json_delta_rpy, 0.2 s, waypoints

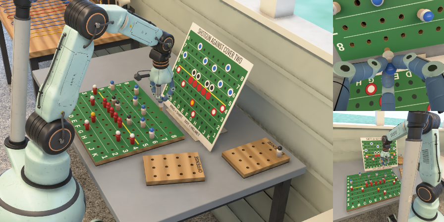R 423 130 131, 4 5 -100, 64 76 7, 9, tips 0 -10 144, 12 7 145, -12 6 145. Base. Camera -284 -1264 1092, 39 74 -55, 89 -46 1

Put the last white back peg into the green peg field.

{"arm": {"position": {"x": 0.3, "y": -1.0, "z": 0.2}, "rotation": {"roll": 0.3, "pitch": 0.0, "yaw": 0.1}, "grip": 0.12, "thumb": {"thumb_x": 0.0, "thumb_y": 19.6, "thumb_z": -12.5}, "index": {"index_x": -29.5, "index_y": -16.3, "index_z": -23.7}, "middle": {"middle_x": 30.0, "middle_y": -14.1, "middle_z": -23.0}}, "base": {"forward": 0.1, "left": 0.0, "turn_left": 0.0}}
